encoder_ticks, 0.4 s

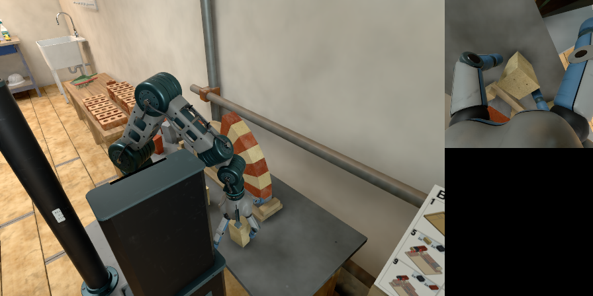R joints 27 124 29 116 -6 34 -156, -91 -274 82, 2 -8 -100, 99 14 1, 88, tips 0 -54 157, 124 0 138, 0 54 157, -124 0 138. Torso joints 591. Base. Camera -572 113 821, 68 -48 -56, -61 -79 -7
2358,3457,2373,3372,1984,2430,273,88,0,-54,157,124,0,138,0,54,157,-124,0,138,591,0,0,2048

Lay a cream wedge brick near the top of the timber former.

2357,3457,2385,3374,1985,2413,273,89,0,-54,157,124,0,138,0,54,157,-124,0,138,591,0,0,2048
